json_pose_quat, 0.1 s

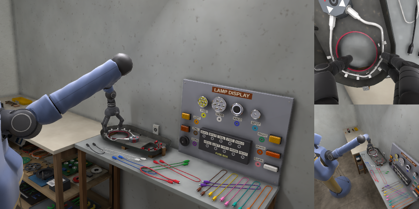R 655 -678 84, 3 -7 -100, -38 92 -8, 78, tips 0 -51 176, 15 50 178, -15 49 178. Base. Camera -1272 -596 832, 94 -19 -28, -19 -98 4
{"arm": {"position": [0.655, -0.678, 0.084], "rotation": [0.010, -0.192, 0.981, -0.038], "gripper": 0.078, "thumb": [0.000, -0.051, 0.176], "index": [0.015, 0.050, 0.178], "middle": [-0.015, 0.049, 0.178]}, "base": [0.000, 0.000, 0.000]}

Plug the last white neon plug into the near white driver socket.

{"arm": {"position": [0.654, -0.677, 0.084], "rotation": [0.013, -0.179, 0.983, -0.039], "gripper": 0.088, "thumb": [0.000, -0.060, 0.177], "index": [0.015, 0.058, 0.178], "middle": [-0.015, 0.057, 0.178]}}
